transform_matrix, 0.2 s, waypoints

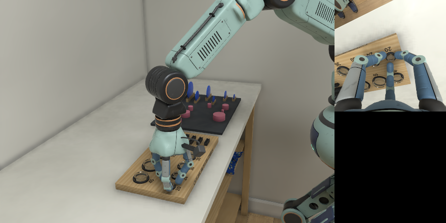R 389 464 38, 0 0 -100, 77 64 0, 23, tips 0 -19 147, 17 10 146, -18 10 147. Base. Camera 122 1093 504, 36 -85 -38, -93 -38 -4
matrix: -0.643 0.766 -0.001 0.389 0.766 0.643 -0.003 0.464 -0.002 -0.002 -1.000 0.038; gripper: 0.023; thumb: 0.000 -0.019 0.147; index: 0.017 0.010 0.146; middle: -0.018 0.010 0.147
base: 0.000 0.000 0.000

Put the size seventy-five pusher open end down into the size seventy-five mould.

matrix: -0.644 0.765 -0.001 0.388 0.765 0.644 -0.003 0.459 -0.002 -0.002 -1.000 0.050; gripper: 0.035; thumb: 0.000 -0.030 0.147; index: 0.025 0.015 0.146; middle: -0.026 0.015 0.147
